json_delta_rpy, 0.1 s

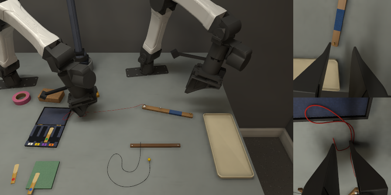R 301 6 15, 0 26 -96, -100 2 0, 22. L 334 406 113, 10 -27 -96, -90 39 -20, 34. Camera 932 160 656, -72 11 -68, 16 99 0

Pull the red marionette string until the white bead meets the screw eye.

{"right": {"position": {"x": -1.9, "y": -5.3, "z": 11.3}, "rotation": {"roll": -0.3, "pitch": 0.2, "yaw": 0.0}}}
